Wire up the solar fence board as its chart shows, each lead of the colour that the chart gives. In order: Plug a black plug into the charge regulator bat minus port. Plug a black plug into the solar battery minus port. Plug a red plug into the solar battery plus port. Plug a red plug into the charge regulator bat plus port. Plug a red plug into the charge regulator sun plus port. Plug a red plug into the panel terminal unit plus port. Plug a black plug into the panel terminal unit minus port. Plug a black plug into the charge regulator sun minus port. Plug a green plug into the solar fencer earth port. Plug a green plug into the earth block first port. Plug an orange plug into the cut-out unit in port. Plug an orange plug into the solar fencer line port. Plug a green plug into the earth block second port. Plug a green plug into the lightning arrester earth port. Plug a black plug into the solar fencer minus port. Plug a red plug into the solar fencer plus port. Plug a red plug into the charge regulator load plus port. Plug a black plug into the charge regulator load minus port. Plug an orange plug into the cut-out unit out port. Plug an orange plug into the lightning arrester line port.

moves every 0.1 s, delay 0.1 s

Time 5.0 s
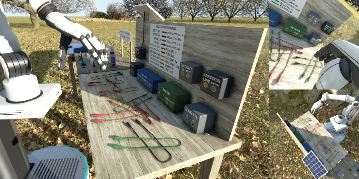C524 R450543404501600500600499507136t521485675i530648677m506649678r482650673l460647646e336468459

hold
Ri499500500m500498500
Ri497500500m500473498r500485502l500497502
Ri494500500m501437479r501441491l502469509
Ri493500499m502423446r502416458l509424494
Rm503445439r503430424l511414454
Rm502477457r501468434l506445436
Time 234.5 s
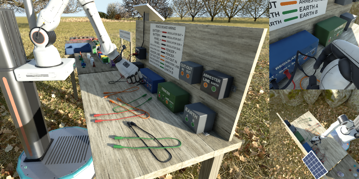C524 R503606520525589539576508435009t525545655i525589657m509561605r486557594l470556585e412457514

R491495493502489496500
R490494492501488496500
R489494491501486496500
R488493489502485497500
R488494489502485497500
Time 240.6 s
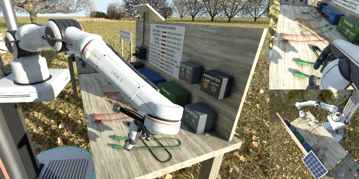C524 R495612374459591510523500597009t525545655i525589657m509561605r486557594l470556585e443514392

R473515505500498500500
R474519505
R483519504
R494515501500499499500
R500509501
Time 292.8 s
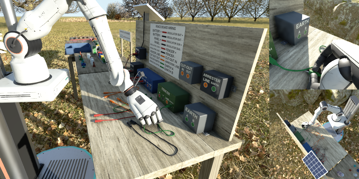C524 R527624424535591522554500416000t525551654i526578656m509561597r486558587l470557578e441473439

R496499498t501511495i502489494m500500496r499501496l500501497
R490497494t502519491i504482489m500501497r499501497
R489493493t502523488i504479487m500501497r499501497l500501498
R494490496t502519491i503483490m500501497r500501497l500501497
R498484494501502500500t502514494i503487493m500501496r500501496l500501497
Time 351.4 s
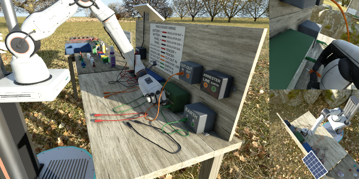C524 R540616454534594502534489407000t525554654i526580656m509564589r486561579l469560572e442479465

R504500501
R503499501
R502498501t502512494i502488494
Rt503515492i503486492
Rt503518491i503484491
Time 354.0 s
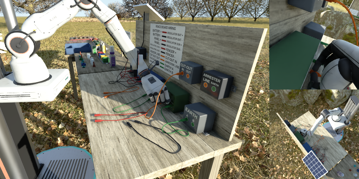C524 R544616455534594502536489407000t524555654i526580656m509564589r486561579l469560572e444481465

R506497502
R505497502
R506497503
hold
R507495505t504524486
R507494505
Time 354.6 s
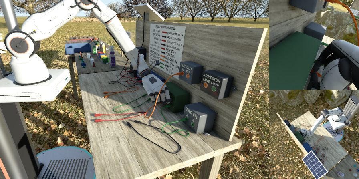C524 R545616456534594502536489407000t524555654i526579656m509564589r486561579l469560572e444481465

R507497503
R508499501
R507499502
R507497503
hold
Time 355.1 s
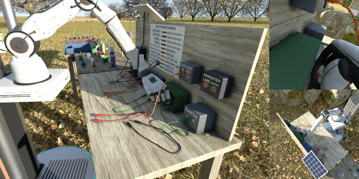C524 R546616456534594502535489407000t523555654i526580656m509564589r486561579l469560572e444482465

hold
R503498502
R500499501
R498500500
R497500499
R497500499
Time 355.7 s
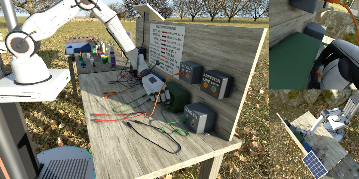C524 R545616456535594502536489407000t523555654i526580656m509564589r486561579l469560572e444481465

hold
R497500500
hold
Rt503518490i503482489
R499500500t501506497i501494497
R502499502t499499500i499500500
Rt498498500i497501499
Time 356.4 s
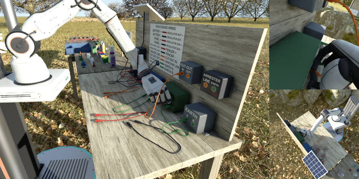C524 R545617455534594502535489407000t526555654i530580657m509564589r486561579l469560572e444481465

Rt500497500i499502500
R499500500t500497500i499502499
Rt500494500i498505500m500499502r500499502l500499502
Rt500494501i498507500m500499508r500500505
Rm500497510r500497508l501497507
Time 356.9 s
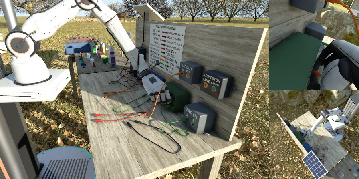C524 R546616456535594502536489407002t524550654i526584656m509563590r486561580l468559573e444481465

Rm500498510r500498504l501499504
Rt501499500m499500508r500496506l501498507
R497495498m500500503r500499507l501499506
R493487496m500501503
R486479497502496499500i500499500m500501502r500500503
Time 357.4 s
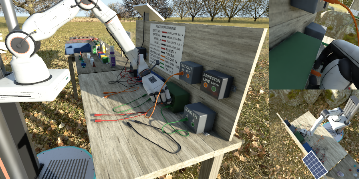C524 R545616456535594502536489407009t524545655i525590657m509561603r486557590l469556582e444480465

R476475500503490499500i500498500r500500501l501500501
R467477504504486499500
R464485509505485499500m500500501
R464494513505485499500
R466500516505485500500
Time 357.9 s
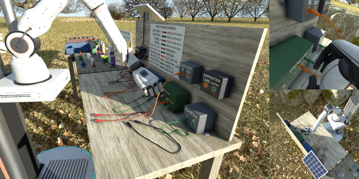C524 R532605459535593514552493415008t525545655i525589657m509562605r486557594l470556584e431464460

R472506518505486501500
R478513520504486501500
R487517518504488501500
R496516513504491501500
R501511507502495501500
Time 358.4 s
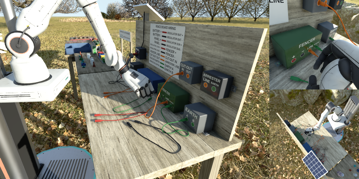C524 R518609470530591529573498431008t525545655i525588657m509561605r486557594l470556584e428461459

R502504503501498500500
hold
hold
hold
hold
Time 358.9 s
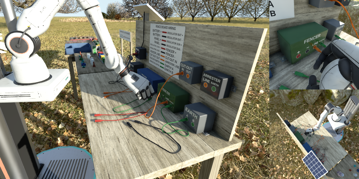C524 R519612472528591532576500435008t525545655i525588657m509561605r486557594l470556584e430463459

R500499499
hold
R500498499
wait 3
R506504508
R514510517500501500500
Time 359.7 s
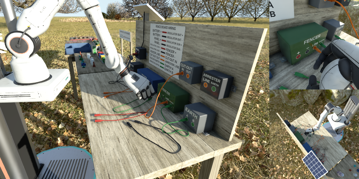C524 R520612472528591532576500435008t525545655i525588657m509561605r486557594l470556584e430463459

R518517522500502500500
R516520520500503500500
R509518511
R503514504
R499509499
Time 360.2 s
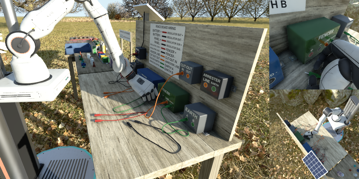C524 R527622481528591531574500432008t525545655i525588657m509561605r486557594l470556584e437472466

R499505499
hold
hold
Rt499502500i500498500
Rt499504500i500496500
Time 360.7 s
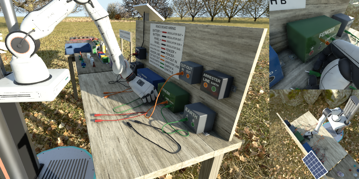C524 R527624481529591531574500432008t525546654i525588656m509561605r486557594l470556584e439474466

hold
Ri501496500
Rt500503501i501496501
Ri500496501
Rt499503500i500495500
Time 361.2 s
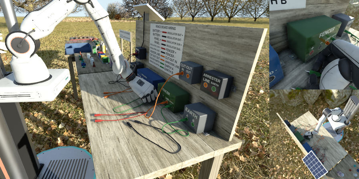C524 R527624481528591531574500432001t525550654i526582657m509562605r486557594l470556584e439475467

Rt499503500i500495500
Rt499499500i500499500
Rt500501499i501498499m500500499r500500499l500500499
Rt500504498i501496497m500499495r500500496l500500496
R498501499t500505498l501500496
Rt500506498i501495498m500500495r500500496l501501496
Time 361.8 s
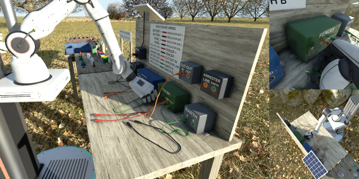C524 R527624481528591531574500432000t525551654i526579656m509561602r486557591l470556582e439475467

Rm500500495r500500496l501501496
Rr500500496
Ri500495498m500500496r500501496l500501497
Rm500500496r499501496l500501497
Rt500508497i501493496m500500496r499501496l500501497
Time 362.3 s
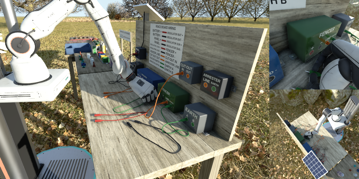C524 R527624481528591531574500432000t525552654i526579656m509561595r486558585l470557576e439475467

R499499499t502515493i503486492m500502498r499502498
R498496499t503524488i505478487m500502498r500502498l500501499
R498492499t503522488i504479487m500502498r500502498l500501499
R498486498t502518491i503483491m500501497r500501497l500501498
R495475493500503502500t501514493i502487493m500501496r500501497l500501497
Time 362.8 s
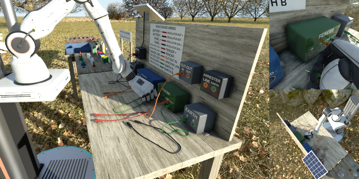C524 R527622481528591531574500432000t525553654i526578656m509563591r486560581l469559573e438473466

R489465486499506504500t501511495i502490495m500501497r499501497
R481462478499507504500t501512494i502489494r499502499l500500499
R476463471499508505500t502515492i503486492m500500501l500500501
R474468466500508505500t502518491i503484491
R475470463500507505500t503520489i504482489l501500501
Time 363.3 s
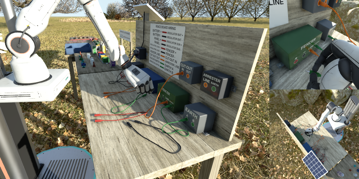C524 R518604471526593527565504424000t525553654i527578656m509564588r485561579l468560571e425459461

R477473458500507505500t503522488i503479487
R481476456501507504500t503524486i502477485
R485479452501507503500
R489483449501507503500t504524486
R496487446501507502500
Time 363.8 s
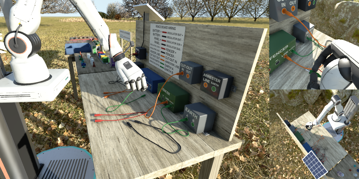C524 R508591447524594526553509416000t525554654i527578657m509564589r485562579l468560572e408448449

R504492447501506501500t504521488i504479486
R511497448501506501500t504523487i505477484
R517502449502506501500i505477484
R523508452502507500500
R527512456501506499500
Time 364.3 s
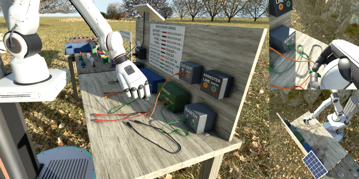C524 R513589419525593528543515411000t525554653i526578657m509564589r485562579l468560572e409448440

R531516460501506499500
R533520465501506498500
R535524471501506498500
R537527476501506498500
R538531484501506498500
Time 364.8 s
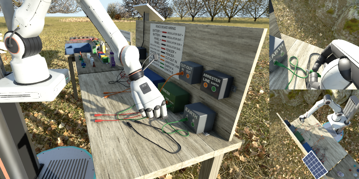C524 R530601399529591529535518408000t525554654i526578657m509564589r485562579l468560572e426460430

R536533490501506498500
R529528497501505498500
R521519500
R511509501499502498500
hold
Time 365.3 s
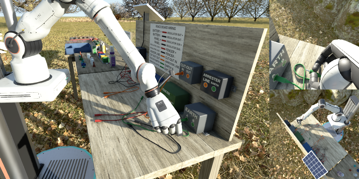C524 R546616395532590529528520406000t525554654i526578657m509564589r485562579l468560572e442477426

Rt504521489i505478486
Rt503517491i504482488m500500499r500501499l500500499
R500499501500500500500t503513494i503486491m500501497r500501498l500501498
Rt502509496i502489494m500501498l500501499
R504499502500498501500m499500500l501500500
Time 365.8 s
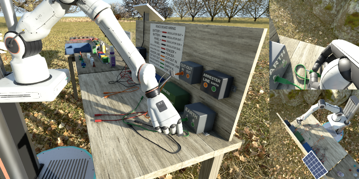C524 R546616395534590528527519406000t525554654i526578657m509565587r485562578l468560570e443478426

R512499504499496503500m500499502r500499501l501499501
R518499506498494504500
R520500506498493504500
R519499506498494503500t502513494i503487492m500500501l501500501
R519498507t502510495i502489493
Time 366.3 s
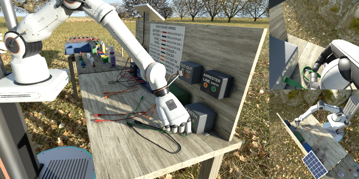C524 R554616398525592529535519408000t525553654i526578657m509564588r486561579l468560571e446482427

R517498507
R512499506
R508499504t502513493i503487492
R506499502t502511495i502489494
R505498501
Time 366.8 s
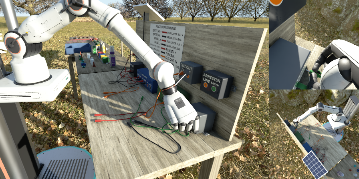C524 R561616401524593529536519409000t525553654i527578657m509564589r486561579l468560572e449488428

R504499502
hold
R501498501t502512494i502488493
Rt503515492i503486491
Rt503517491i503484490
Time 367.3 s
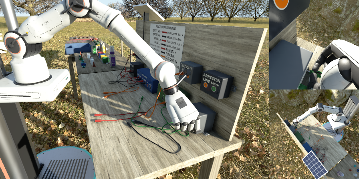C524 R563616401524593529536519409000t525553655i526578657m509564589r486561579l468560572e450489428

Rt504520489i504481488
R501498501500499499500t504523487i503477484
R501497502500496499500t505523487i498475481
R501498500500495500500t506520489i503478485
Rt504517491i503482489m500501498r500501498l500501499
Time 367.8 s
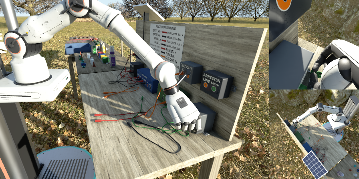C524 R563616401524593529540519410000t525553655i526579657m509564589r486561579l468560572e450489428

R501499501t503513493i502486492
R503499503t503515492i502484490m500500499r500501499
R504499505t504518490i501481488m500499501r500500501l501499501
R505499504t504521488i504480487
R506498503t504523486i505478485
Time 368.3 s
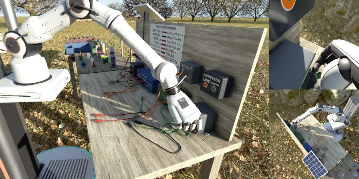C524 R564616402523593530540519411000t526553655i527578657m509564588r486562578l468560571e450490428

Rt504524486i504476484
hold
Ri505477484
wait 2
R501499500
R500499499
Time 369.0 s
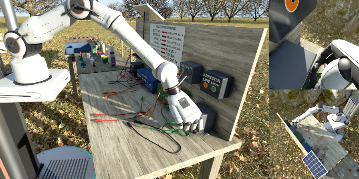C524 R565616402523593530541519411000t525553655i526578657m509564588r486562579l468560572e451491428

hold
hold
R500499500t503515492i503485491
Rt500503499i500497499
Rt500499500i500501500
Rt500498500i500502500
Rt500498500i500503500
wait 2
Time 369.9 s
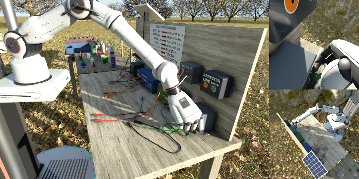C524 R565616402523593530541519411000t524551655i526580657m509564588r486562579l468560572e451490428

Rt501499500
hold
hold
R498499499
R496499499501500498500
R494498498502500497500
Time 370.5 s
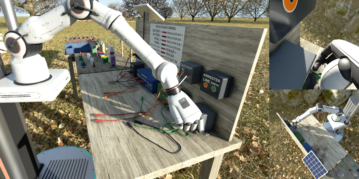C524 R565616402523593530541519411002t525549655i526581657m509564588r486562579l468560572e451490428

R493498498502501497500t499500500
R493498498501501497500t499501500i499501500m500499504r500499502l500499502
R493500498501501497500m500499508r500495505l501497507
R494499498501500497500i500501500m500499508r500497510l501498505
Rt500501500r500498508l501498508
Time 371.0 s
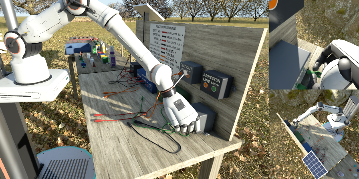C524 R562616400529590532541519411001t525550655i525582657m509563594r486559583l469557576e449487427

R498499500m500500503r500500506l501499505
Rm500500503l501498504
Rm500500503r500500502l501500502
Rm500500503
Rm500500503
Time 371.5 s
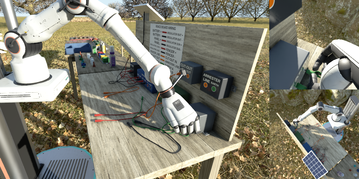C524 R562616400530590532541519411001t525551655i526583657m509562600r486558591l470556583e448486426

R499499501
Rm499500502
R498499501
Rm500500502r500499501l500500501
R499499500m500500502r500499502
Rm500500502
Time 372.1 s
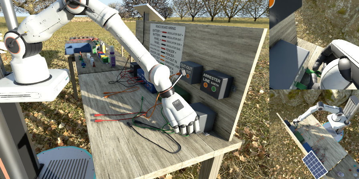C524 R562616401530590532541519411000t525551655i526583657m509562604r486557592l470556584e448486426

R498500499m500500502
R496500499
R495500499
R495500498
R496500499
hold
